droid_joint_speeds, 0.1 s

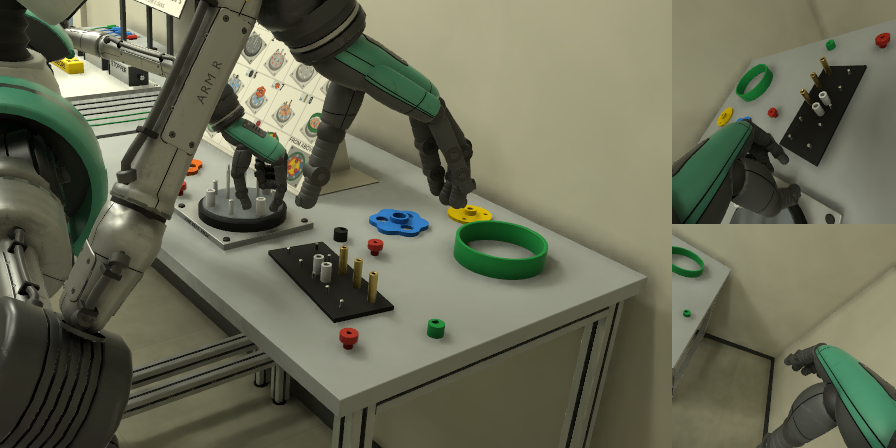R joints 20 81 45 116 92 -111 21, 342 -415 1214, 0 0 -100, 100 0 0, 96, tips 15 -12 123, 21 106 124, 4 106 125, -13 107 122, -28 104 102. L joints 84 86 -82 138 64 -54 37, 413 211 931, 0 -2 -100, -92 39 -1, 15, tips 15 -26 125, 15 -69 126, 6 -43 74, -10 -40 66, -21 -39 60. Torso joints 236. Base. Camera 88 -1000 1469, 32 85 -41, 94 -32 7

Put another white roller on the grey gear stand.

[0.00, -0.01, 0.00, 0.01, -0.01, -0.01, 0.00, 0.00, 0.000, 0.000, 0.000, 0.000, 0.000, 0.000, 0.000, 0.000, 0.000, 0.000, 0.000, 0.000, 0.000, 0.000, 0.000, 0.41, -1.21, -0.45, -0.28, -0.73, -1.17, 1.83, 0.84, 0.000, 0.000, 0.000, 0.000, 0.000, 0.000, 0.000, 0.000, 0.000, 0.000, 0.000, 0.000, 0.000, 0.000, 0.000, 0.001, 0.000, 0.000, 0.00]
